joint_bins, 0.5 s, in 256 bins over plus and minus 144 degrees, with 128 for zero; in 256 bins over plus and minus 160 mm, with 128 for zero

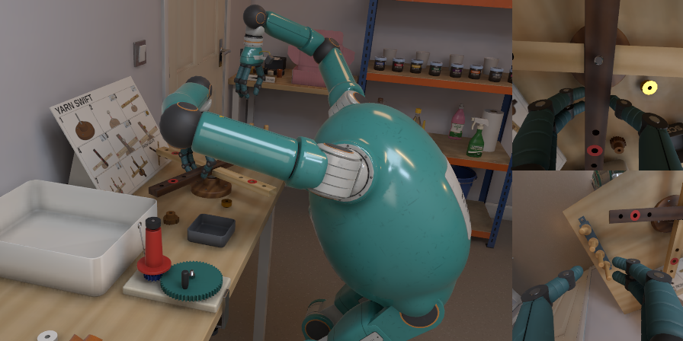R joints 151 96 -89 107 120 -109 -19, 420 -320 237, 1 1 -100, 41 91 1, 42, tips 0 -30 145, 12 29 147, -12 29 147. L joints 128 46 -79 99 -75 87 -124, 475 2 75, 0 -5 -100, -91 41 -2, 28, tips 0 22 145, 12 -23 146, -12 -22 146. Torso joints 361. Base. Camera 22 1222 617, 21 -90 -38, -97 -25 6

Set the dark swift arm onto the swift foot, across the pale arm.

128 128 128 128 128 128 128 85 128 128 128 128 128 128 128 128 128 128 128 128 128 128 128 128 26 128 133 132 128 124 130 128 124 130 128 128 128 128
